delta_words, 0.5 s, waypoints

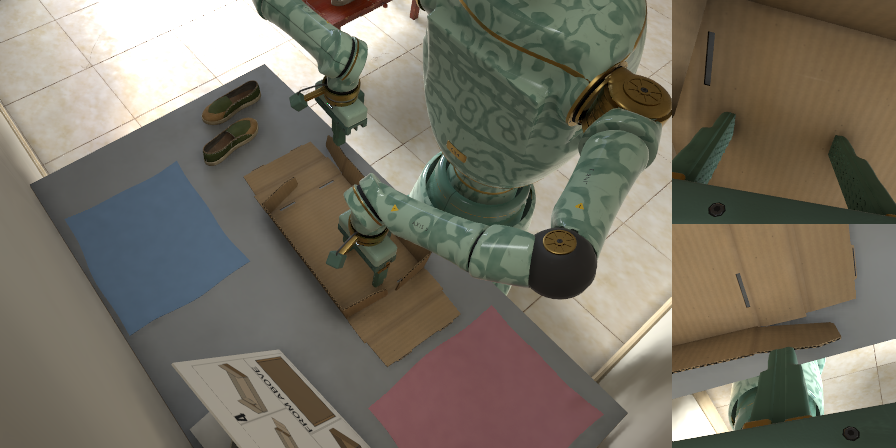R 23 840 723, 0 100 -1, -56 1 83, 0. L 70 911 473, 0 100 0, -58 0 81, 80. Base. Camera 926, 2 85 52, 100 -2 0

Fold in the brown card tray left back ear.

R right 9 down 39 away 39 tipaway 0 L down 8 near 1 tipaway 0 open 1 B500500500
